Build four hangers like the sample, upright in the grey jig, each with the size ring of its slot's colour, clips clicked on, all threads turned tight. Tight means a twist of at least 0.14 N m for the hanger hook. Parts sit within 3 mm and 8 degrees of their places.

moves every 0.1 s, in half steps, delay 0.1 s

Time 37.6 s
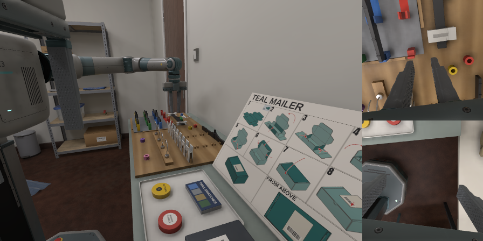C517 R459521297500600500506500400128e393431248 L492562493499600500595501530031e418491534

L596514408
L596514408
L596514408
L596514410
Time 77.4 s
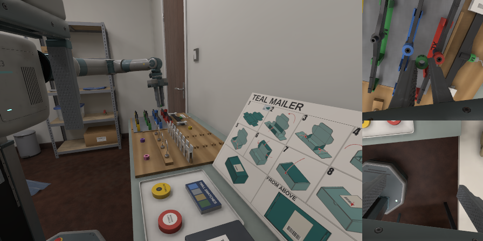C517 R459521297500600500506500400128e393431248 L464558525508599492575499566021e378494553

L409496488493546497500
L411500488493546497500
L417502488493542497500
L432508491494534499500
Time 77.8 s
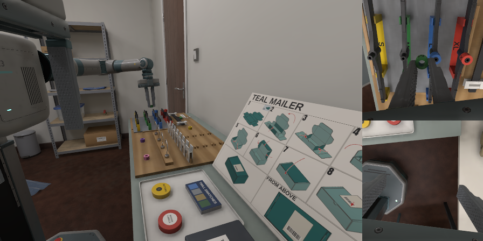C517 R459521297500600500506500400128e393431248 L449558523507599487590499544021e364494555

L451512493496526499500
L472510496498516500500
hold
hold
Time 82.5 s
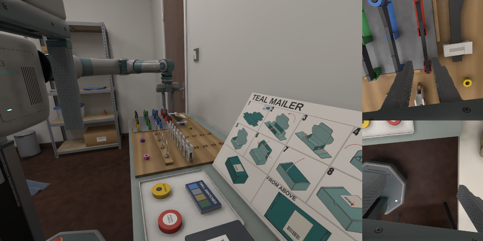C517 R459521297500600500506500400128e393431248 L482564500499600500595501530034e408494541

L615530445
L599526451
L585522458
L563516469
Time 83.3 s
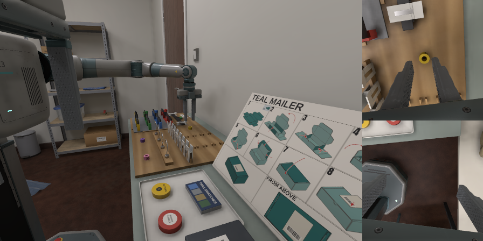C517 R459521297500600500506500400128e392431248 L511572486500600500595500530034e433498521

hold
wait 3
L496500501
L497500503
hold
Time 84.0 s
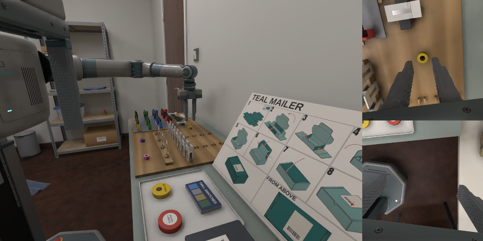C517 R459521297500600500506500400128e392431248 L511572486500600500595500530034e433498520

hold
hold
L498520500
L498544500500498500500
L498560500
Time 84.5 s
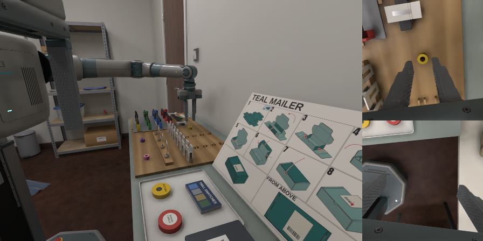C517 R459521297500600500506500400128e392431248 L511572487500600500595500530034e433498521

L500558500
L498542500
L498526500
L498514500
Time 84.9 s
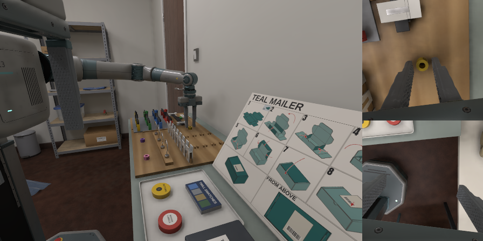C517 R459521297500600500506500400128e392431248 L511582487500600500595500531034e433503520

hold
hold
hold
L498498498500500500466
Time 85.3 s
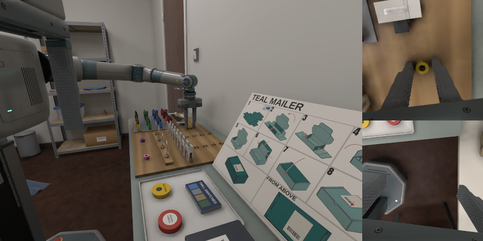C517 R459521297500600500506500400128e392431248 L511584487500600500595500531034e433504519

hold
hold
hold
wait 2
L496478501
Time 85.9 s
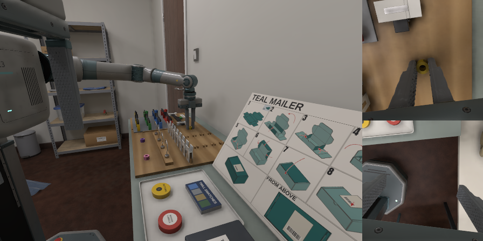C517 R459521297500600500506500400128e392431248 L511584487500600500595500531021e433504519

L491458504
L474432510500500498500
L453418519498500498500
L426420527496500499500
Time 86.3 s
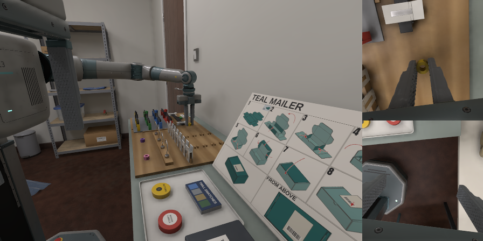C517 R459521297500600500506500400128e392431248 L509577487501600500595499531021e432502521

L402430537494500499500
L385452543492500500500e405478579
L375466547492500500500e393482580
L371478548492500500500
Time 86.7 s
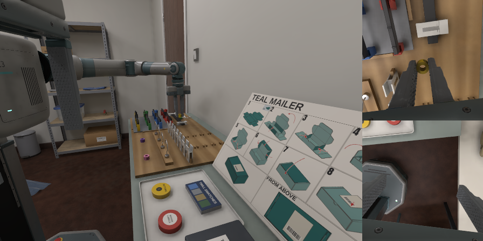C517 R459521297500600500506500400128e392431248 L494566493502600497595499531021e419496533

L371482546492500500500
L371484546492500500500
L371484548492502500500
L370484548494502499500
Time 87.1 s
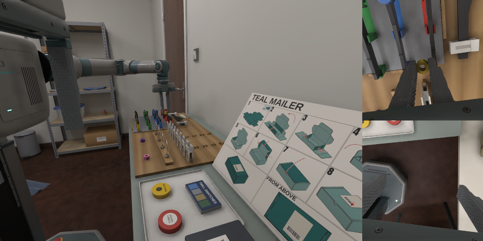C517 R459521297500600500506500400128e393431248 L473563501504600493595499531021e398495546

L371484548494500499500
L371484546494500499500
L371486546492500500500
L375486545492500500500
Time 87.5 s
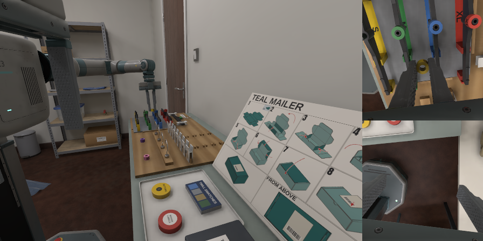C517 R459521297500600500506500400128e393431248 L452561509505599489595499530021e375495554

L381488544492500500500
L396492538
L413496532496500501500
L436504523496500501500
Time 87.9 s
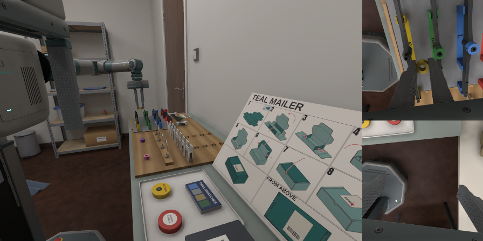C517 R459521297500600500506500400128e393431248 L432559517506599485595499530021e351494556

L456510514
hold
L488504503
hold
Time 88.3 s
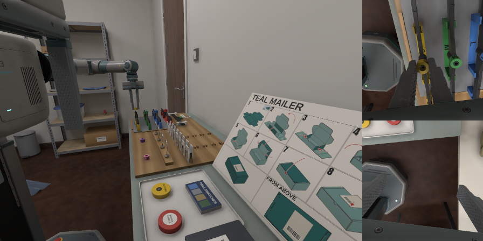C517 R459521297500600500506500400128e393431249 L426561519505598483595500530021e341493555

hold
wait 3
L503506493
L505514487
L504516483500502498500
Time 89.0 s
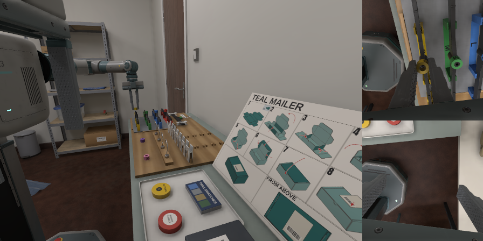C517 R459521297500600500506500400128e393431249 L425561519505599484595500530021e341493555

L503512485
L501506487
L500502490500500500500
L502502489
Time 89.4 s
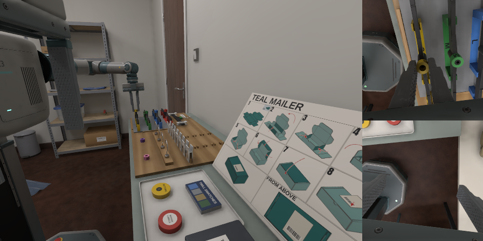C517 R459521297500600500506500400128e393431249 L426563517506598483596500530021e342493555

L502502489
L501504494
hold
L498502498
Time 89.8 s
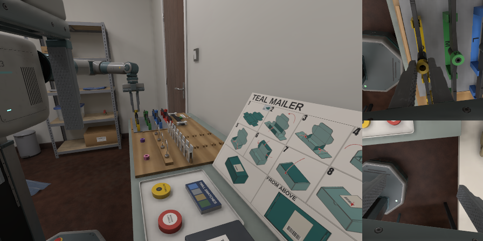C517 R459521297500600500506500400128e393431249 L427564516505599484595500530021e343494555

hold
hold
hold
hold
hold
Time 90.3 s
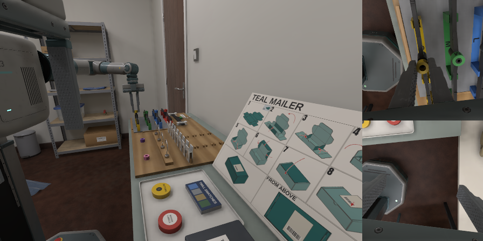C517 R459521297500600500506500400128e393431249 L427564516505598483595500530021e343494555

L499496496
hold
hold
L499498496
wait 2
L499500496511500504500
L498500498522500505500
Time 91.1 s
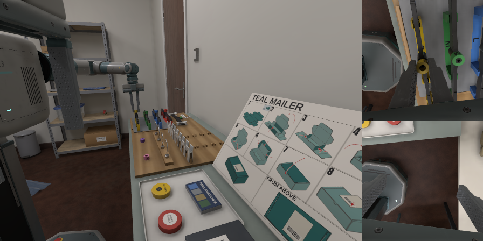C517 R459521297500600500506500400128e393431249 L427564516505599484595500530021e343494555

L498502498527500508500
L498504498524500507500
L498508500515500505500
L498510498509500502500
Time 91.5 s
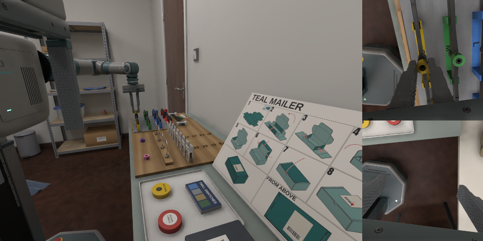C517 R459521297500600500506500400128e393431249 L427565516501600498595500530021e349494556

L498512500
L498510498
hold
hold
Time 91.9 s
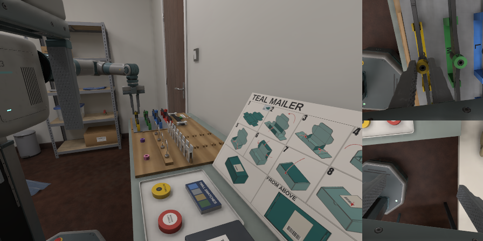C517 R459521297500600500506500400128e393431248 L427567516500600500595500530021e352494556

hold
L498500498500500500513
hold
hold
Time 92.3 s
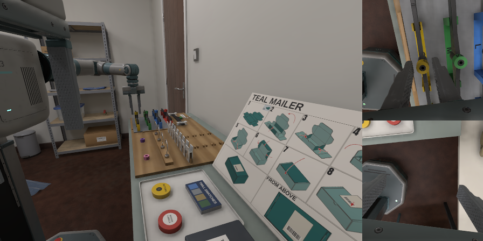C517 R459521297500600500506500400128e393431249 L427567516500600500595500530034e352494556

hold
L500486498
L503466497
L521452485
L547448465
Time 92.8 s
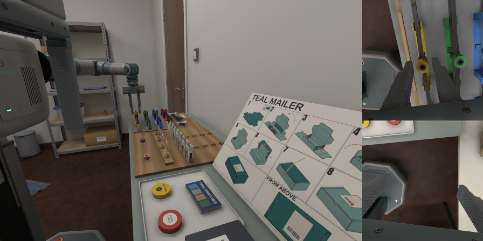C517 R459521297500600500506500400128e393431249 L427566515500600500595500530034e352494556

Re502500500 L575460442e611498493
L598480424e642498482
L608498416e654498475
L613508412e656500466
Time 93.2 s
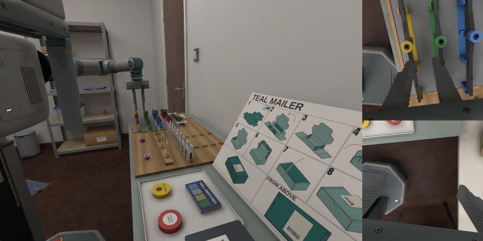C517 R459521297500600500506500400128e393431249 L437559508500600500595500530034e367494555

L613510412
L613510412
L611512413
L612512415
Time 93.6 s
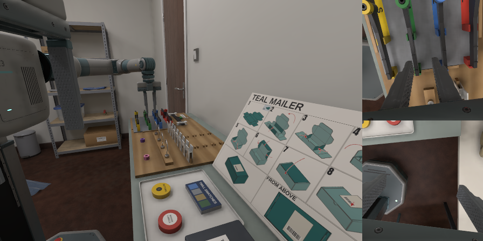C517 R459521297500600500506500400128e393431248 L457561494500600500595500530034e392494549

L603510421
L591508432e601500438
L571506445
L550504460
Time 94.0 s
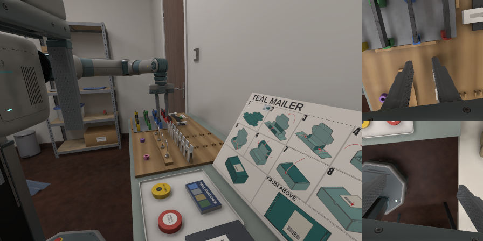C517 R459521297500600500506500400128e393431248 L475563480499600500595501530034e412496538

L531502474
hold
hold
L500498500
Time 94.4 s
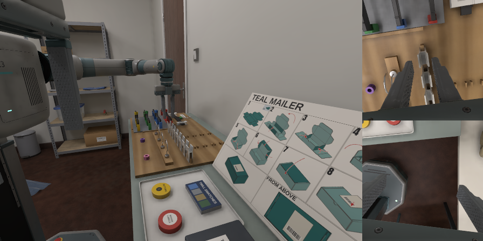C517 R459521297500600500506500400128e392431248 L482564475500600500595500530034e420495533

hold
hold
L498518500
L498538502
L498552502
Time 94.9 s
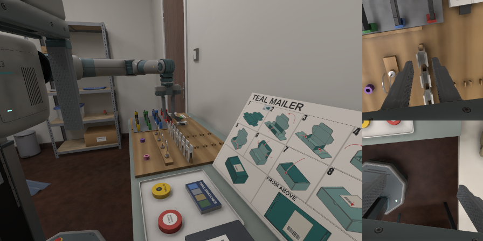C517 R459521297500600500506500400128e392431248 L482565475500600500595500530034e420496533

L498550502
L498536500
L496524501
L498512498
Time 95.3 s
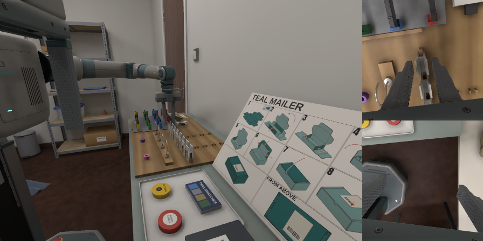C517 R459521297500600500506500400128e392431248 L482573475500600500595500530034e420500533

hold
hold
hold
L498498500500498500466
hold
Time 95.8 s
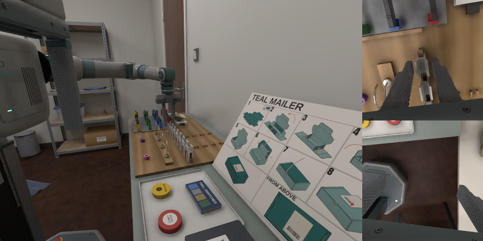C517 R459521297500600500506500400128e392431248 L482574475500600500595500530034e420501533

hold
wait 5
L497498503
hold
hold
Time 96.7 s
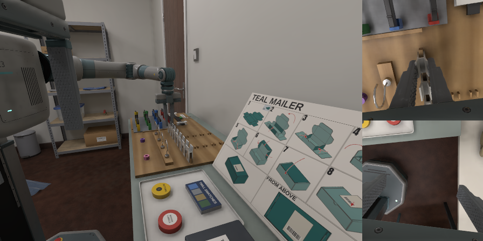C517 R459521297500600500506500400128e392431248 L482574475500600500595500531020e420501533

hold
L498480500
L498456500
L497424505
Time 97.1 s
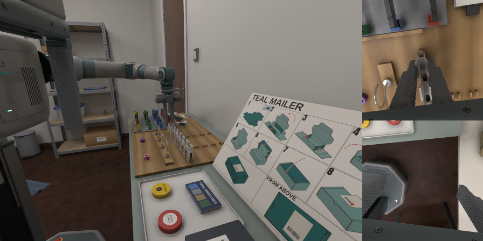C517 R459521297500600500506500400128e392431248 L482573475500600500595500531020e419500533

L495402513
L489394540
L483400568
L475424598e441468540
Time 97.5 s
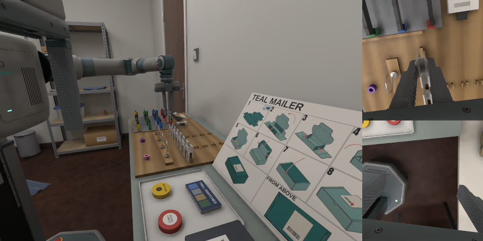C517 R459521296500600500506500400128e392431248 L481558479501600500595499531020e418495534

L471450617e430480545
L468476630e420488547
L467492635
L468498637
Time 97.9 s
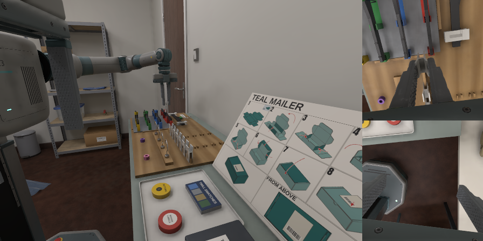C517 R459521297500600500506500400128e393431248 L477550498500600500595500531020e406490542

L467498635
L468500637
L467500635
L469500634
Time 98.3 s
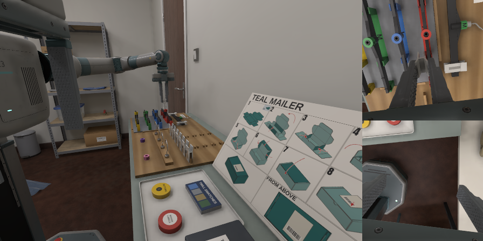C517 R459521297500600500506500400128e392431248 L472550521500600499595500530020e393491548

L469500634
L468502630
L469508624
L473516607e473500506
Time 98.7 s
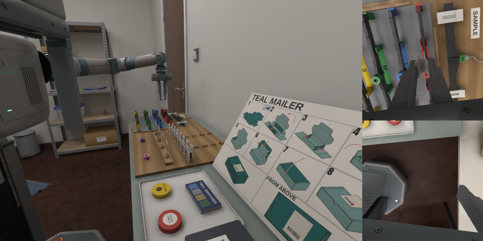C517 R459521297500600500506500400128e393431248 L467550543500600499595500531020e383492551

L479524587
L487526558
L489526533
L495518513
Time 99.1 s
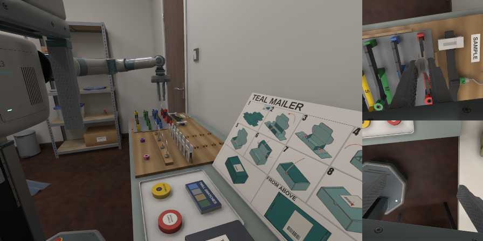C517 R459521297500600500506500400128e393431248 L464554557500600499595500531020e379493553

hold
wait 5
L499496496
hold
hold
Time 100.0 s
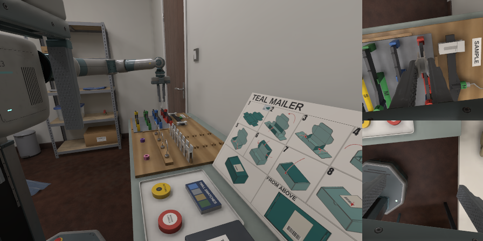C517 R459521297500600500506500400128e393431248 L463556558500600500595500531020e378493553

hold
L499504496
L499512496
L499520496
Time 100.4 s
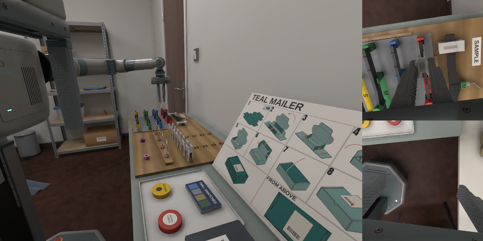C517 R459521297500600500506500400128e393431248 L464557558500600500595500531020e378493553

L499526496
L500532498
L498540498
L498542498
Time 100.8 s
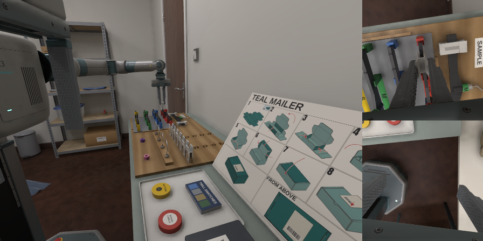C517 R459521297500600500506500400128e393431248 L464562558500600500595500531020e379494553

L496540499
L498532498
L498524498
L498522498
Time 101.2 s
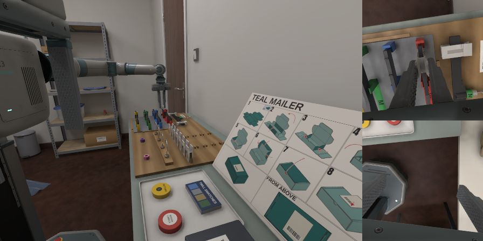C517 R459521297500600500506500400128e393431248 L464568558500600500595500531020e378496553

L498520500
L496520501
L494526501
L495528503
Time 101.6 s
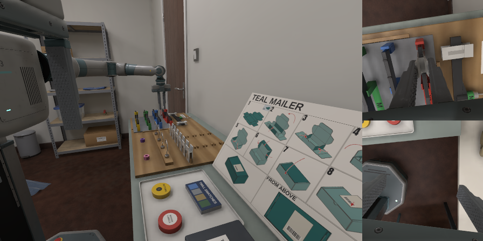C517 R459521296500600500506500400128e393431248 L464570558501600500595499531020e378497553

L496526501
hold
hold
L496514499
L498502498498500502514
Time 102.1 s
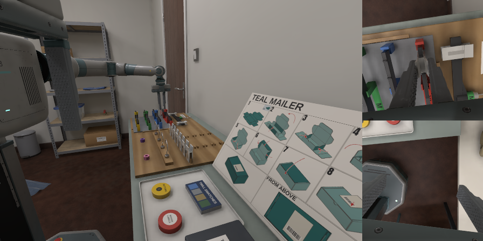C517 R459521296500600500506500400128e393431249 L464570558501600500595499531020e378497553

L498500498
hold
hold
L495488495
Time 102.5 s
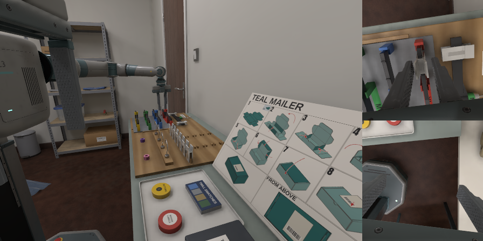C517 R460521297500600500506500400128e393431248 L464571558500600500595500531034e379497553

L498476492
L503460485
L508446463
L513442433
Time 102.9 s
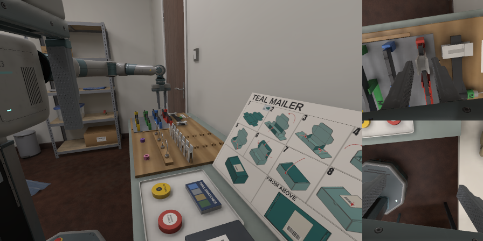C517 R459521297500600500506500400128e393431248 L464568557500600500595500531034e378496553

L519452403e527486494
L524468382e541490491
L528486371e550494486
L529498366e558500485
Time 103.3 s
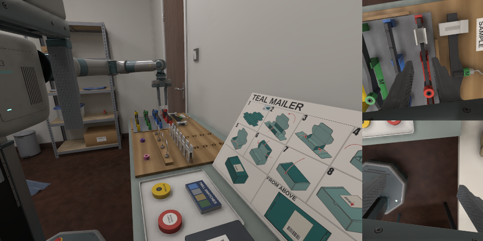C517 R459521297500600500506500400128e393430248 L467560544500600500595500531034e382494552

L529504366e561502480
L529504366e566502477
L527506367e571502471
L527504367e577500468
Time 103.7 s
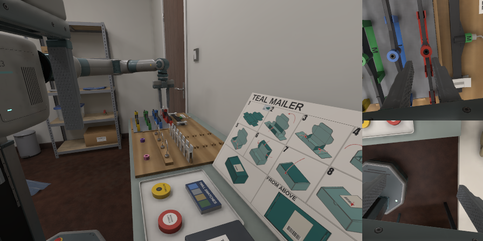C517 R459521297500600500506500400128e393431248 L472560522500600500595500531034e391494549

L527506367
L529506368
L529506368
L529504368
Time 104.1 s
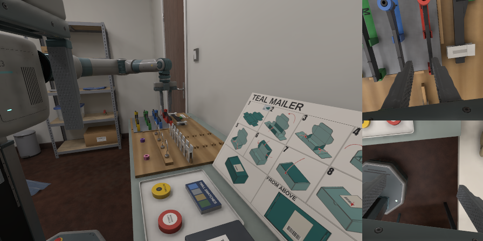C517 R459521297500600500506500400128e393431248 L477562500500600500595500531034e404494543

L528504371
L525506377e583502440
L521506393
L518504410
